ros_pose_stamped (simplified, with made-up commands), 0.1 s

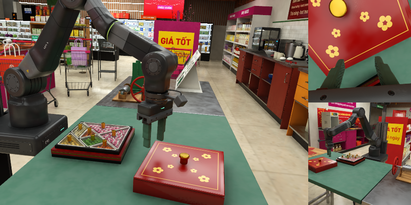R 613 -239 917, 0 0 -100, -53 -85 0, 54. Base. Camera 671 -900 1238, -9 95 -29, 99 11 5
pose: {position: {x: 0.6129, y: -0.2390, z: 0.9175}, orientation: {x: 0.961, y: -0.278, z: -0.002, w: 0.000}}
gripper: {position: 0.0540}
base: {forward: 0.0000, left: 0.0000, turn_left: 0.000}

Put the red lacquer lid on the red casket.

pose: {position: {x: 0.6640, y: -0.2553, z: 0.9175}, orientation: {x: 0.953, y: -0.303, z: 0.001, w: -0.003}}
base: {forward: -0.0001, left: 0.0000, turn_left: 0.000}
